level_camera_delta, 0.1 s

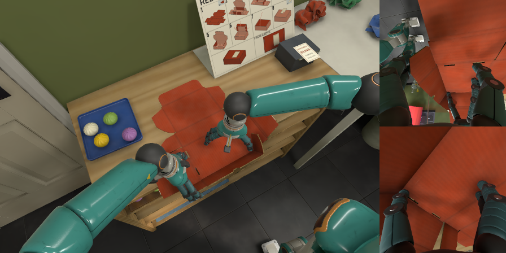R 97 715 320, 0 100 0, -97 0 23, 126, tips 0 -76 145, 12 74 146, -12 74 146. L -34 698 202, 33 94 9, -28 0 96, 117, tips 0 68 146, 12 -66 147, -12 -65 147. Base. Camera 1531, -4 88 48, 100 5 0

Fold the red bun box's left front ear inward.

R502507499500500500500t500502501i500500501m500500500 L499502501500499500496t500497500i500501500m500501500 B500500500
